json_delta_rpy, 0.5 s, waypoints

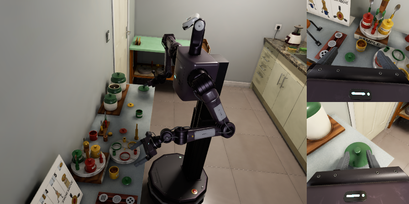R 194 -620 830, 45 -67 -59, -83 -56 0, 46. L 449 336 921, 82 4 -58, 5 -100 0, 110. Base. Camera 588 1168 1832, -21 -81 -55, -98 21 7

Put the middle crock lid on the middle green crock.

{"right": {"position": {"x": 20.9, "y": -25.9, "z": -33.9}, "rotation": {"roll": -0.3, "pitch": -0.3, "yaw": -0.5}}, "left": {"position": {"x": 0.1, "y": 0.0, "z": 0.2}, "rotation": {"roll": 0.0, "pitch": -0.1, "yaw": 0.0}}, "base": {"forward": 0.0, "left": 0.2, "turn_left": 0.0}}
